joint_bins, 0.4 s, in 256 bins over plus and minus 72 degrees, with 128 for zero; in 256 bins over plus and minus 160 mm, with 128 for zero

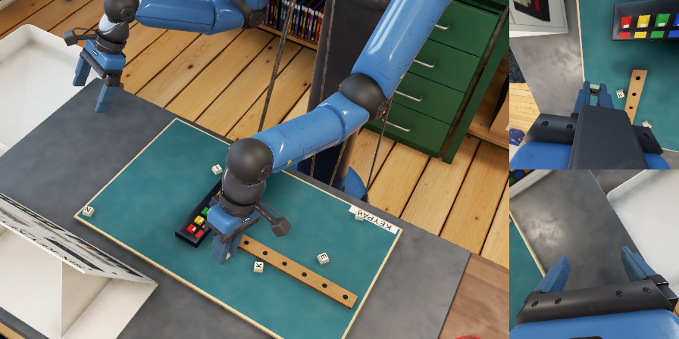R joints 30 -7 120 3 -85 170, 434 -406 96, 43 -18 -89, -34 -94 3, 94. L joints -14 26 80 0 -93 -88, 623 83 96, 23 -5 -97, -95 21 -23, 17. Torso joints 725. Base. Camera 1120 386 1015, -58 -30 -76, -52 85 6

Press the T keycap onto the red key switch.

128 128 128 128 128 128 255 119 118 141 128 136 76 0 128 128 128 128
